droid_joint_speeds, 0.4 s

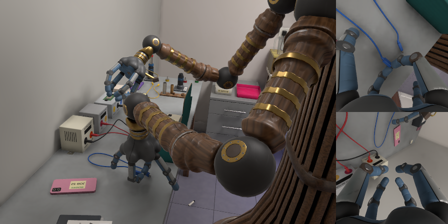R joints 51 27 -66 110 58 -72 -12, 705 -27 1028, 37 72 -58, 56 32 76, 35, tips 0 -28 179, 27 0 179, 0 27 179, -27 0 179. L joints 69 57 -110 114 59 -82 125, 520 224 837, -4 -15 -99, -26 -95 16, 2, tips 0 10 162, 119 0 175, 0 -12 162, -124 0 174. Torso joints 441. Base. Camera 329 1040 1465, 13 -90 -42, -98 -17 5

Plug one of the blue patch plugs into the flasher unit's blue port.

[0.00, 0.00, 0.00, 0.00, 0.00, 0.00, 0.00, 0.82, 0.000, 0.000, 0.000, 0.000, 0.000, 0.000, 0.000, 0.000, 0.000, 0.000, 0.000, 0.000, 0.00, 0.01, 0.02, 0.03, 0.02, -0.02, -0.01, 1.00, 0.000, 0.000, 0.000, -0.002, 0.000, 0.001, 0.000, 0.000, 0.000, 0.003, 0.000, 0.001, 0.000, 0.000, 0.000, 0.000]
